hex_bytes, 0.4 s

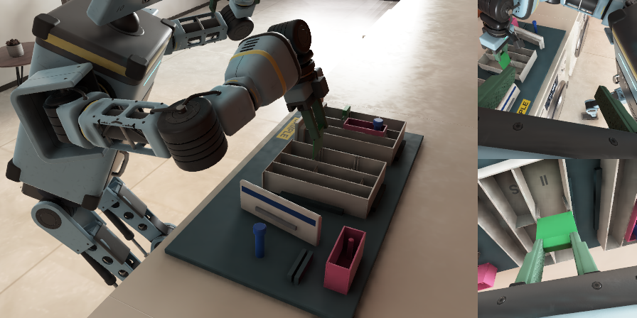R 160 463 839, 33 94 -11, 49 -8 87, 35. L -20 251 1128, -14 54 -83, -93 21 29, 110. Base. Camera 593, -2 54 84, 100 3 0

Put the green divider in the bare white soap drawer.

8127E083E81E8007F5BAA800800800800800800000800800800
